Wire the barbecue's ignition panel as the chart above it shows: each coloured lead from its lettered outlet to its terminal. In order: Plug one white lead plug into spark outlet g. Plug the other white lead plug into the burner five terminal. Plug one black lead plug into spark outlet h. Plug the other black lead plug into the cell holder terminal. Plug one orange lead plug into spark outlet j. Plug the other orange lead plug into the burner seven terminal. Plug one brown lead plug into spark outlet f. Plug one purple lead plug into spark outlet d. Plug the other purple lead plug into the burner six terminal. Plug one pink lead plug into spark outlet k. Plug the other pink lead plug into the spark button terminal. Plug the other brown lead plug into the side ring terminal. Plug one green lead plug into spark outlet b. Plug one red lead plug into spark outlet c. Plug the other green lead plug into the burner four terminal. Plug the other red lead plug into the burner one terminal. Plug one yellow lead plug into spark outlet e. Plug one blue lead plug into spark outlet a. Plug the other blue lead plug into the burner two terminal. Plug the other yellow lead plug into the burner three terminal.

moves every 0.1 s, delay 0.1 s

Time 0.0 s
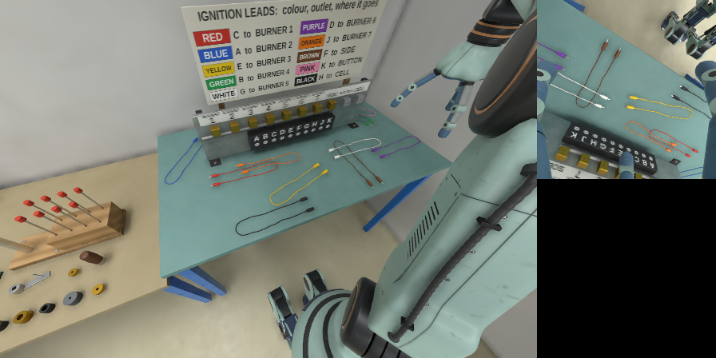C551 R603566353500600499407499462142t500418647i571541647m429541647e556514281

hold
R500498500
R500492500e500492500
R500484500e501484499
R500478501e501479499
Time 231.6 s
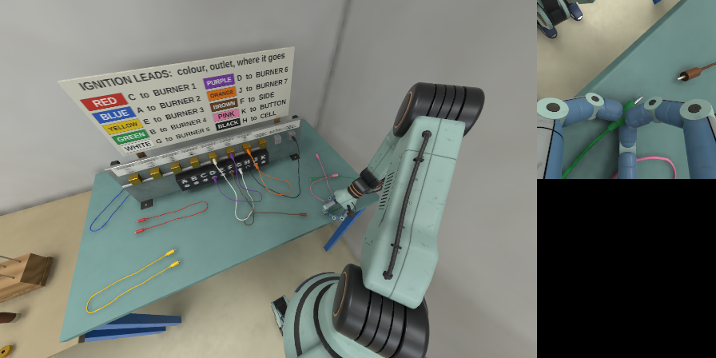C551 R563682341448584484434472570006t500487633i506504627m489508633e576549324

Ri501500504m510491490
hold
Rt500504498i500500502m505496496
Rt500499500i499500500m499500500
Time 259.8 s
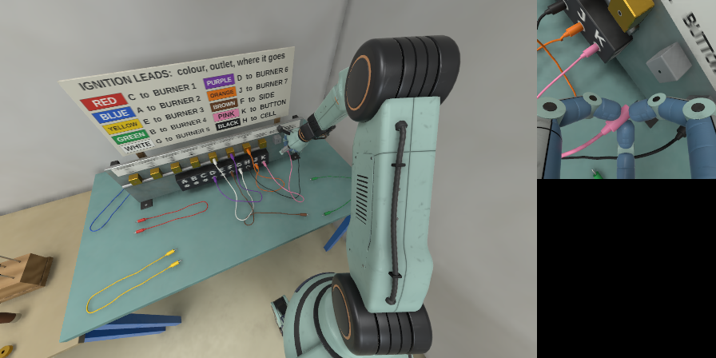C551 R517643405461582542567494574011t500485631i510506631m488506632e541531315

hold
Rt500506496i500499500m507492494
Rt500505497i501500501m506494495
R500499500
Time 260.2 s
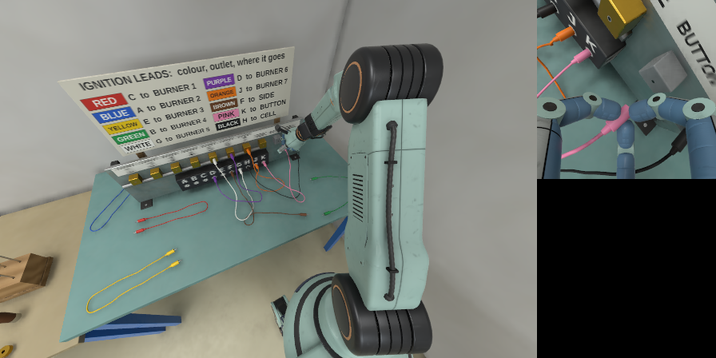C551 R516643407460581543567493574011t500485631i511505632m488506632e541532317

R501490496501501500500
R504479490502501500500t500505496
R507466482504501500500
R510458476504502500500
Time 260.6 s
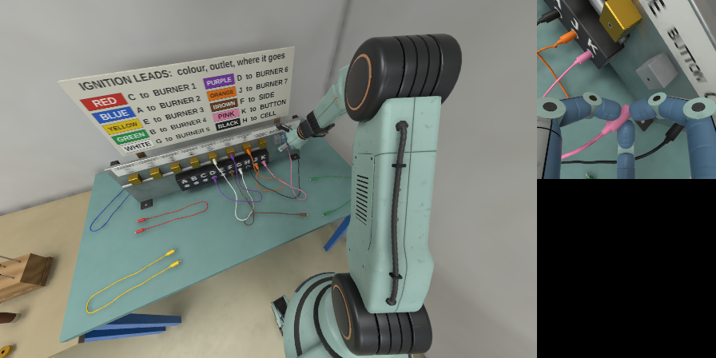C551 R518635403461580546568491573011t500485631i511506632m488506632e542526309

R512456469504503500500i500499500
R513463467502503500500t500506496i499499499m507493494
R511487472498502500500t500507495i497498498m507492493
R507513482494501500500
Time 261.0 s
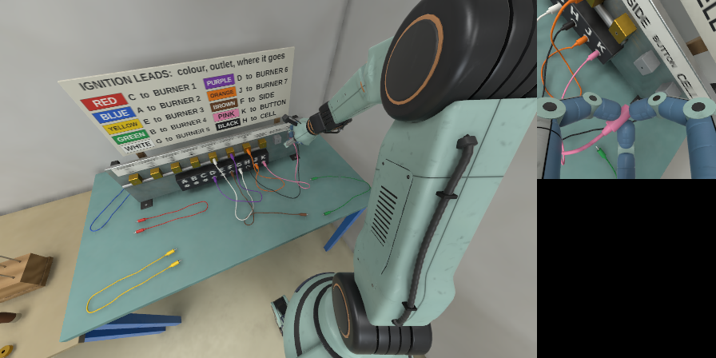C551 R523621391463578551571488570011t500485631i511505632m488507632e543516293

R499532504493500500500t500506496i499499500
R491540524495498500500i500500501m506493495
R486539536497497500500t500505497m505494495
R485532538499497500500t500506496m506493494
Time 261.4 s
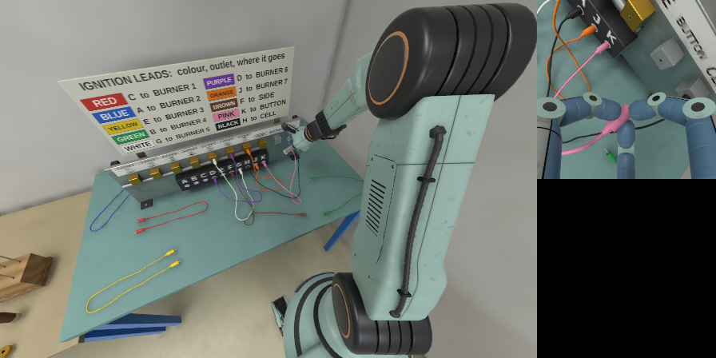C551 R520636397462582543569494572011t500485631i511505632m488507632e543524307

R486523533501497500500i498499499m507492493
R489515525t500507495i497499498
R494506514m508492493
R498501505t500506496i499500500m507493494
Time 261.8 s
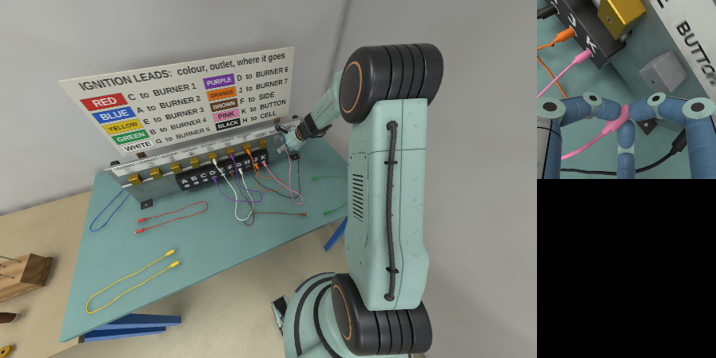C551 R516644408461582542567494574011t500485631i511505632m488506632e541533317

R500499501501500500500i500500501m506493494
Rt500505497m505494495
R500500500501500501500
R498500501504501502500
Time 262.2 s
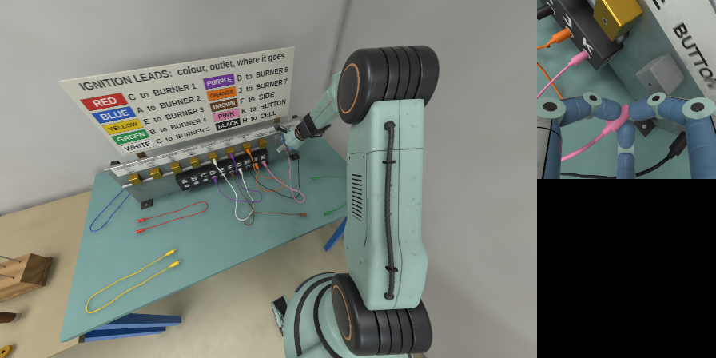C551 R516643408460581543567493574011t500485631i511505632m488506632e541533317

R497501502507502503500
R497501503508502504500
R498501503508502505500
R498501503509502505500
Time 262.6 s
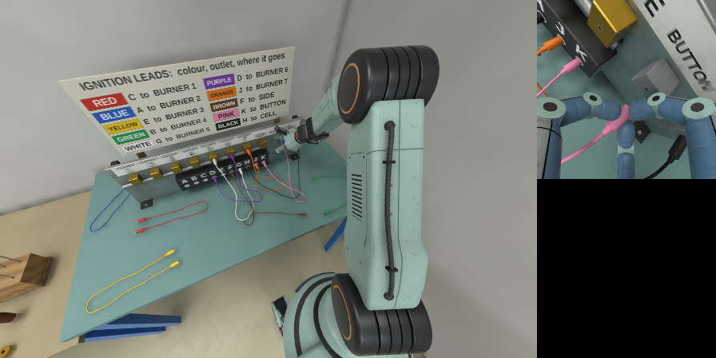C551 R514644410457573553570489571011t500486631i511505632m488506632e541533317

R497502503509502504500
R497501503509502504500
R497501503508502504500
R499501502505502502500
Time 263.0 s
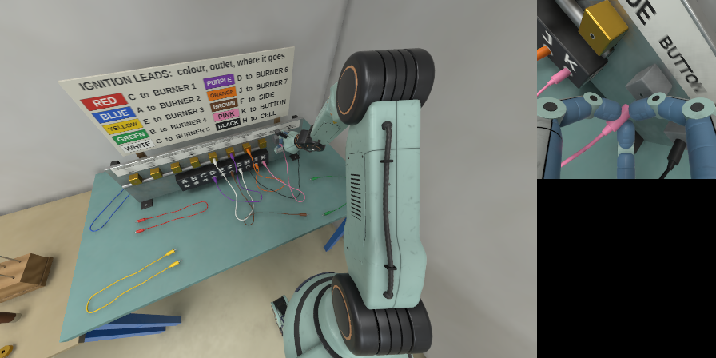C551 R513644411455563563573485567010t500486631i511505632m488506632e541534319

R500501501502501501500
R500500500
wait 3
R499500501
R498500502
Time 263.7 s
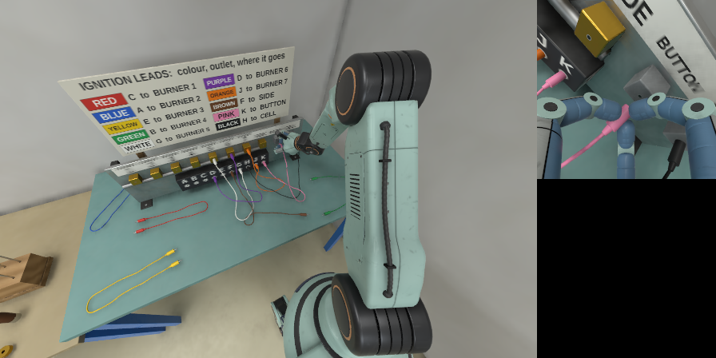C551 R513644412455562564573485566010t500486631i511505632m488506631e541535319

R498500503
R499500503
R499500502
R499500502
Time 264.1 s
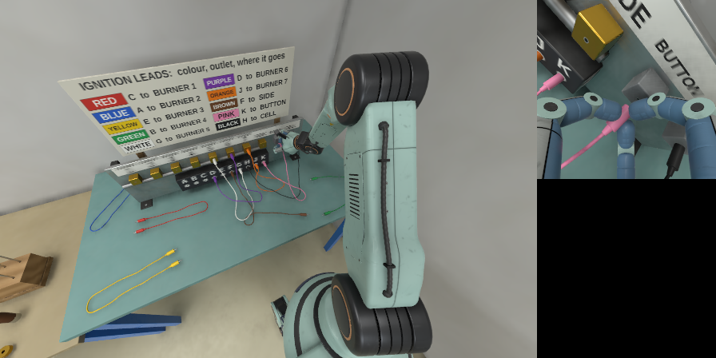C551 R512644413455562564573484566010t500486631i511505632m488506631e541535320

R499500502
R499500502
hold
Ri499500499m506494495
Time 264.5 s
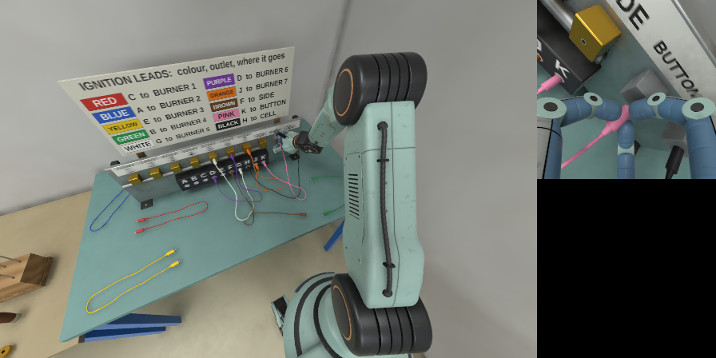C551 R512644413455562564573484566010t500486631i511505632m488506631e540536320

Rt500506496i498499498m507493494
Ri497498497
Rm508492494
R500499501502500501500
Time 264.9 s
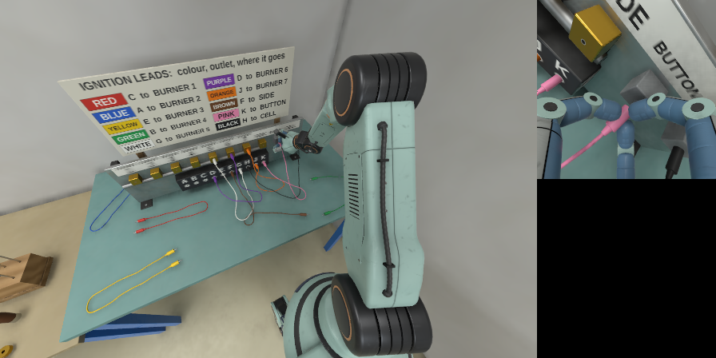C551 R512644413455562564573485566010t500486631i510505632m488506631e540536320

R500498501505501502500i498499498m508492493
R500497501506502502500
R500496501506502503500m507493494
R500496502506502503500t500506496i494497495m508494494
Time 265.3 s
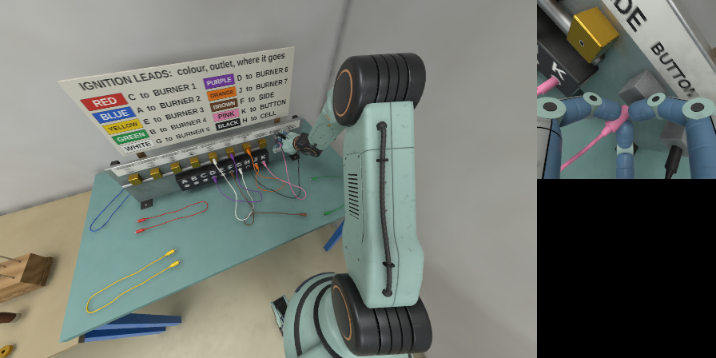C551 R512643413455557569575482564010t500485631i509504630m487505632e541536320

R501497502505501502500
R500498503504501501500
R499499504
Ri501501501
